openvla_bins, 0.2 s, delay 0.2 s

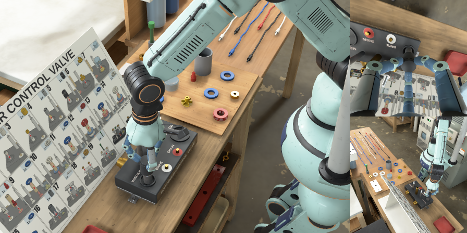R -70 107 1206, -2 71 70, -67 51 -54, 28, tips 0 -22 146, 19 10 147, -21 11 146. Base. Camera 1067, 1 -71 -71

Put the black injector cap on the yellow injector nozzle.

128 131 131 128 128 128 25 128 128 128 128 128 128 128 128 128 128 128 128
